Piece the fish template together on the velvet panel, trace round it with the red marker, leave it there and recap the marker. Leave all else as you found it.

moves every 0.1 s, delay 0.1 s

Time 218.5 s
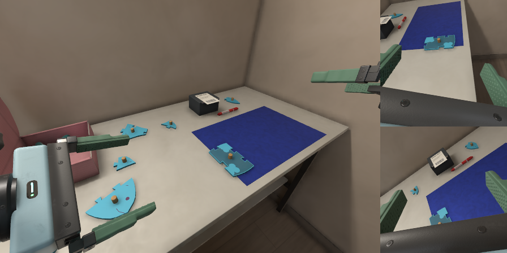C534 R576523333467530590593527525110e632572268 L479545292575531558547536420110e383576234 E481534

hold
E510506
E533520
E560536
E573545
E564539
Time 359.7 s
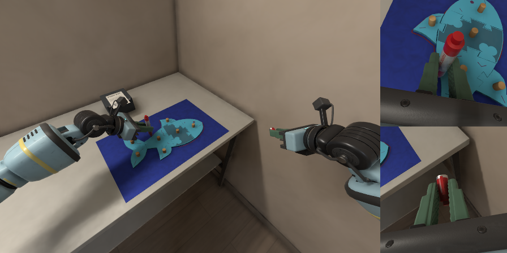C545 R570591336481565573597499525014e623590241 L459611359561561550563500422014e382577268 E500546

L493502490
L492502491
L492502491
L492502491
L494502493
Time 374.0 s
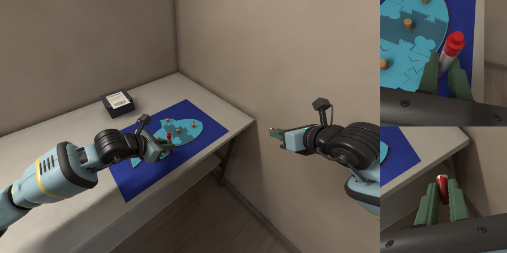C545 R570592336481565573597499525014e622590241 L483611339561562549563500422014e388586266 E500546

L501501510
L500501509
L499501509
L499501508
L499501507
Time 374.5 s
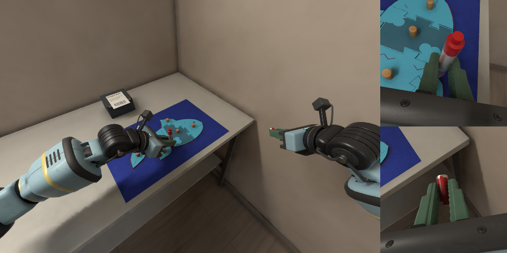C545 R570592336481565573597499525014e622590241 L484611344561562549563500422014e390585269 E500546

L499501505
L502501503
L504501502
L505501502
L506501502
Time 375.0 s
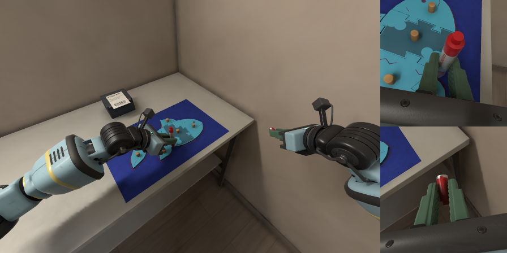C545 R570592336481565573597499525014e622590241 L485611345561562549563500422014e392585270 E500546

L507501502
L508501502
L510501503
L512500504
L512501504
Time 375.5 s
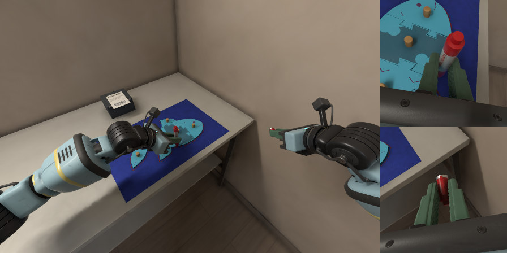C545 R570592336481566573597499525014e623590241 L490611346561562549563500422014e396586272 E500546

L511501504
L508501503
L506500502
L503498501
L501496500e499496503
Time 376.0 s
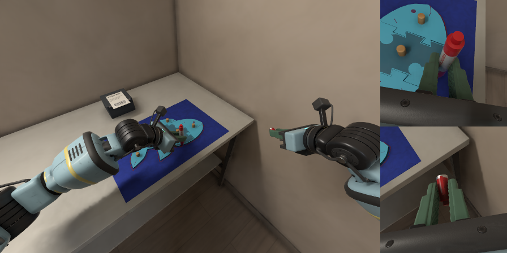C545 R570592336481566573597499525014e622590241 L494611348561562549563500422014e399587274 E500546

L500491500501500500500
L500488500
L500491501
hold
L500500500
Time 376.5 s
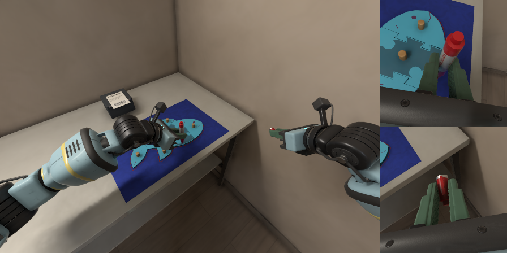C545 R570592336481565573597499525014e623590241 L494607348561562550563501422014e399585275 E500546

hold
R499500500 L500499500
R495500499501497501500 L500493500
R489500498502494503500 L500485499
R483501497504490505500 L500477496501503497500
R477501496505486507500 L500473493502506494500
R474500495506485508500 L500475490503507492500
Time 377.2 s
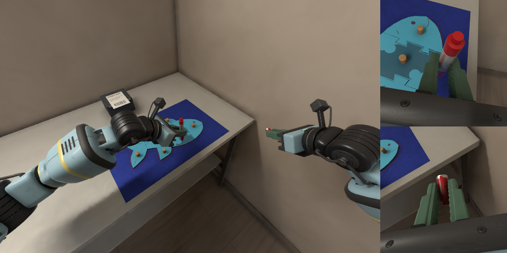C545 R564592335470561573593503536014e623591239 L494600347564559549561500420014e396583276 E500546

R473500494506485509500 L500480488503508491500
R473500494506485509500 L500485488503509490500
R474499494507484509500 L500485488503510490500
R474500493507484508500 L500486488503509490500
R475500493506485508500 L500486488503509490500
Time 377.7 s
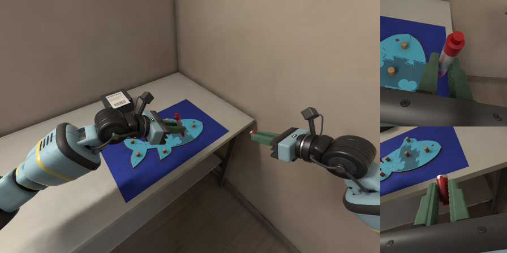C545 R548592332438544565576511564014e622592235 L494589340581543539546495411014e390582271 E500546

R475499493506485508500 L500486487503509490500
R475499493506484509500 L499485487503509490500
R475499493506485509500 L499486487503509490500
R475499493507485508500 L499486488504509490500
R476500492507485508500 L499486488504509490500
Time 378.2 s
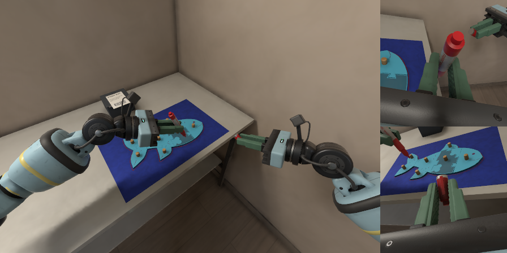C545 R536592328418528550555513582014e619596237 L493582334592526528531493405014e387584267 E500546

R476500492506485508500 L499485487503509490500
R476499492506485508500 L499485487503509491500
R476498492507484508500 L499486487503509491500
R476499492507484509500 L499486487503508490500
R476499492506485508500 L498485487504508490500
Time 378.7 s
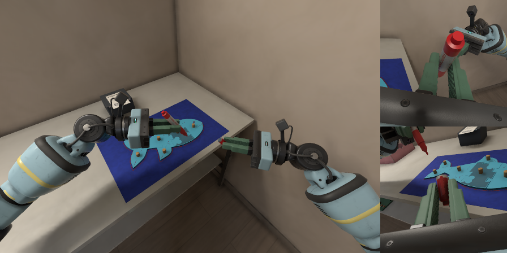C545 R523591324404509527527509596014e606604242 L493574327599508514514495401014e390591263 E500546

R476498492506486508500 L498486487504509490500
R478497492505487507500 L498487487503509491500
R482496494504490505500 L499490491502506493500
R487496496503493503500 L499493494501504495500
R490496497502496502500
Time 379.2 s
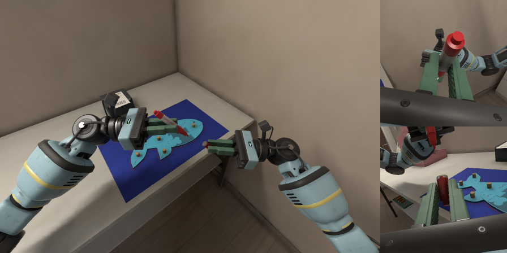C545 R511589320400495504504501600014e595607249 L492567321600491500500499400014e394595261 E500546

R491494498501497502500 L500499499
R491493499
R492493500
R493492500
R493492500
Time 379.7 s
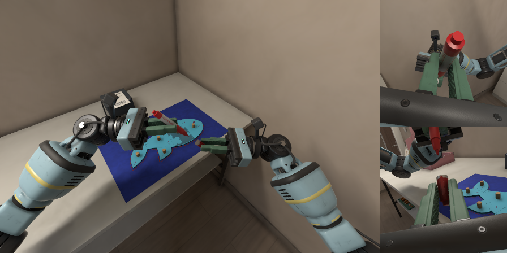C545 R507586320400493500500500600014e593607252 L492566320600490499499499400014e394596261 E500546

R494494500
R496497500
hold
hold
hold
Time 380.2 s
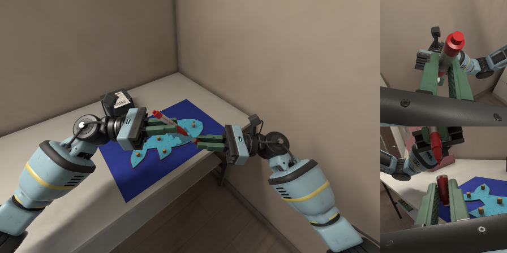C545 R504584320400493501501500600014e592607252 L492566320600490499499499400014e394596261 E500546

R500499500 L501501500
R499498500 L502502500
R497497500 L503503500501500500500
R496496500 L503504500
R496495500 L504505500
R496496500 L504505500
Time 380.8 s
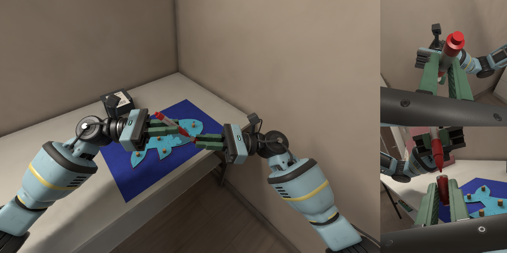C545 R503582320400493501501500600014e592607253 L493569320600490499499500400014e395596261 E500546

R496496500 L504504500
R497496500 L504504500
R497496500 L504504500
R496496500 L504505500
R496496500 L504505500500501500500
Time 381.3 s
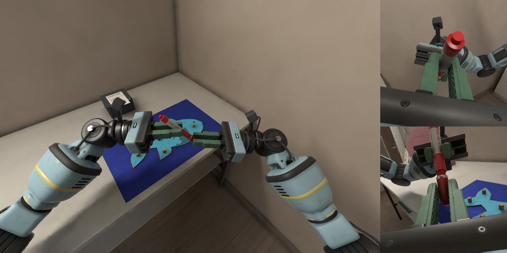C545 R501580320400493501501500600014e591606255 L495571320600490499499500400014e397598261 E500546

R496496500 L504504500
R496495499501500501500 L504504499
R495495499 L504505499500500501500
hold
hold
R496495499 L504504499
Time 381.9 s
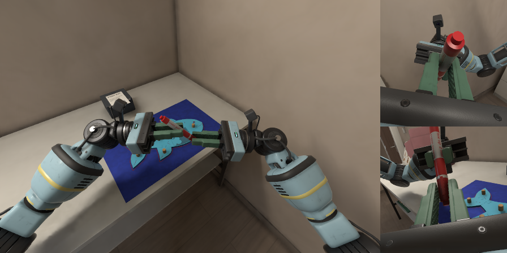C545 R501580320400494501501500600014e591606255 L495571321599489499499500400014e398598261 E500546

R496496499
R497497499 L503503499
R498498499 L502502499
R499499499 L501501499
R500500499 L500500499
hold
L499499500
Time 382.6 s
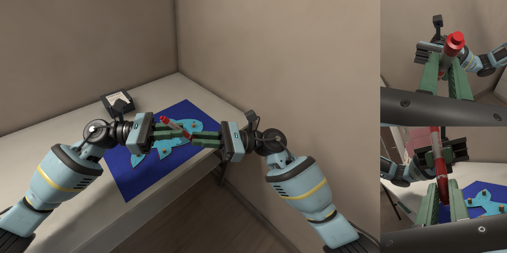C545 R501580319400492501501499600014e591606254 L495571320600490499499500400014e397598261 E500546

hold
R501501500
hold
hold
L499499500500500500526
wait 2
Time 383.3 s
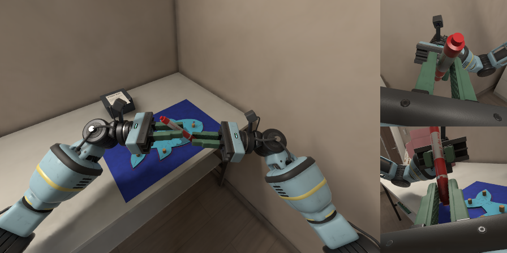C545 R501580319400492501501499600014e591606254 L495571320600491499499500400034e397597261 E500546

hold
hold
R501500500 L497501500
R503500500 L492501500
R506500500 L486502500
R508500500 L481502500
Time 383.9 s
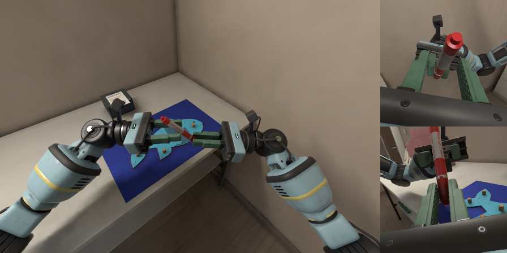C545 R502580319400492501501499600014e591606254 L493571320600491499499500400040e395597260 E500546

R508500500 L480502501
R507499500 L481501500
R506499500 L485502500
R504500500 L490501500
hold
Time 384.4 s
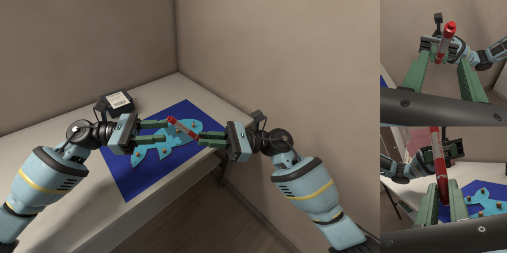C545 R506580319400492501501499600014e593606253 L483572320600490499499500400040e391597256 E500546

L499500500
hold
hold
B503500504
B510501516
B520503533
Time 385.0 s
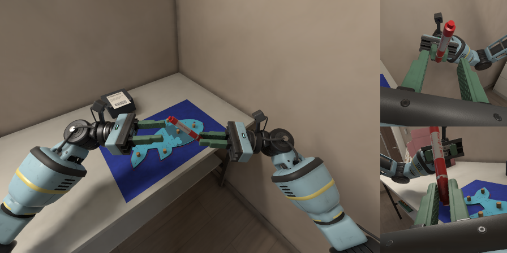C545 R506580320400492501501499600014e593606254 L483572320600491499499500400040e391597257 E500546

B529504549
B536505560
B540506566
B540507567
B537506563
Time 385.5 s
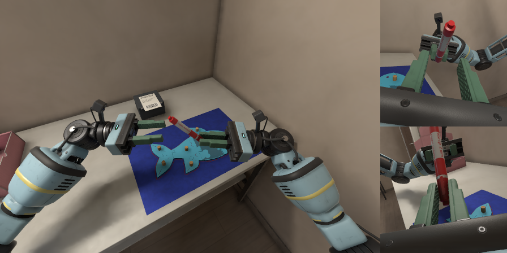C546 R506580319400492501501499600014e593606253 L483572320600491499499500400040e391596256 E500546

B532505554
B524503541
B514502524
hold
B500500501
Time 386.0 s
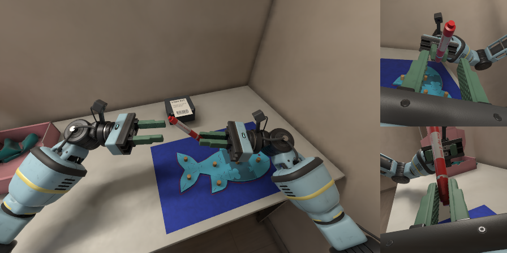C546 R506580319400492501501500600014e593606253 L483572320600490499499500400040e391596256 E500546

B500500501
B502500504
B504500506
B505500507
L500500500 B505500508
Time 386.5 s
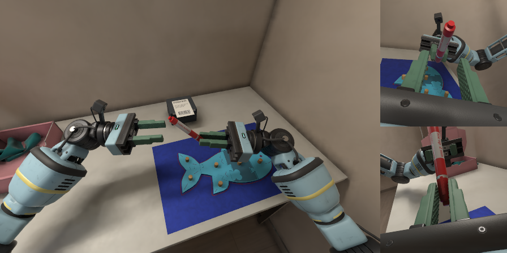C545 R506580319400492501501499600014e593606253 L483572320600490499499500400040e391596256 E500546

B506501509
B507501511
B507501512
B508501513
B508501514
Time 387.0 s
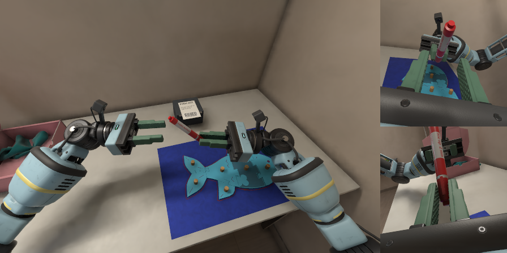C545 R506580320400492501501499600014e593606253 L483572320600491499499500400040e391596256 E500546

B509501515
B509501515
B510501516
B510501517
B510501517
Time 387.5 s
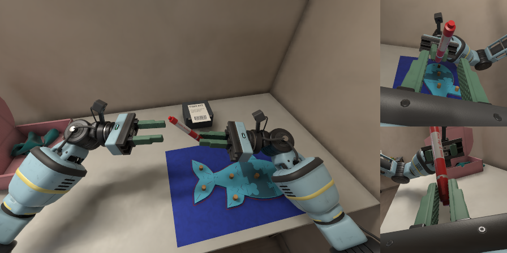C545 R506580320400492501501499600014e594606252 L483572320600491499499500400040e391596256 E500546

B510501518
B511501518
B511501518
B511501518
B511501518
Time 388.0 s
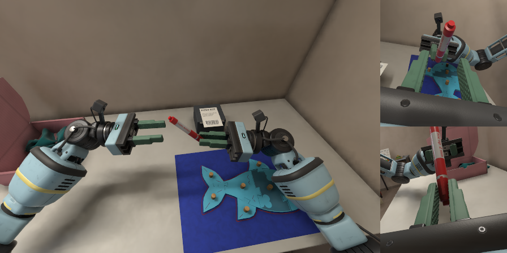C545 R506580319400492501501499600014e593606253 L483572320600491499499500400040e391596256 E500546

B510501518
B510501517
B510501516
B510501516
B509501515
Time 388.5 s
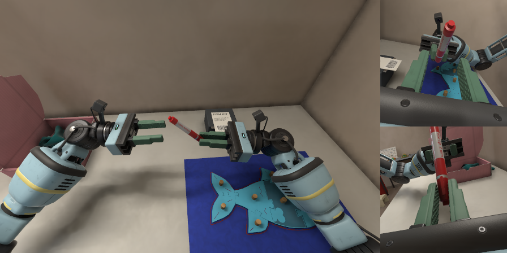C545 R506580320400492501501499600014e593606253 L483572320600491499499500400040e391596256 E500546

B509501514
B508501514
B507501513
B507501511
B506501510
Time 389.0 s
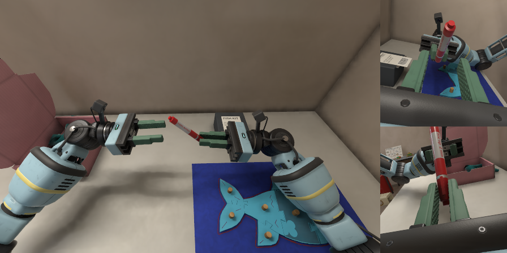C545 R506580320400492501501499600014e594606253 L483572320600490499499500400040e391596256 E500546

B505501509
B505500508
B504500506
B503500505
B502500504
